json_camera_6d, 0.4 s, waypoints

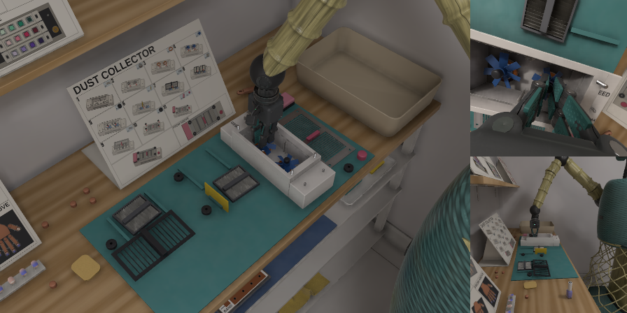R 78 -53 1439, 0 65 76, -66 -57 49, 11. Base. Camera 1124, 0 -65 -76
{"arm": {"position": [0.078, -0.053, 1.439], "rotation": [-0.753, 0.499, -0.428, -0.658, -0.571, 0.492], "gripper": 0.011}, "base": [0.000, 0.000, 0.000]}

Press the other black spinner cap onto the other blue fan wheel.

{"arm": {"position": [0.078, -0.054, 1.438], "rotation": [-0.753, 0.499, -0.428, -0.658, -0.571, 0.492], "gripper": 0.030}, "base": [0.000, 0.000, 0.000]}
